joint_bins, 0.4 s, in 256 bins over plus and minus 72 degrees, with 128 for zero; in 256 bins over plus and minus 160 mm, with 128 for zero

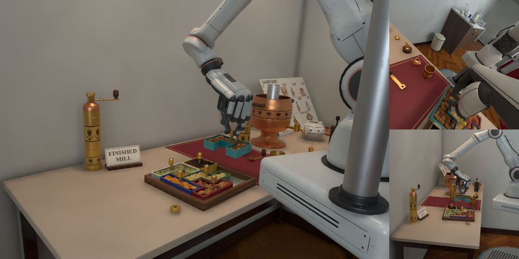R joints -20 26 103 -40 103 139, 466 97 157, 2 0 -100, -84 -54 -2, 1, tips 22 51 176, 23 82 178, 9 64 89, -14 60 80, -31 59 72. Torso joints 464. Camera -393 597 407, 89 -38 -25, -38 -92 4

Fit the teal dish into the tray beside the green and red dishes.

122 131 137 138 113 140 1 128 128 128 128 128 128 128 128 128 128 128 128 128 128 128 128
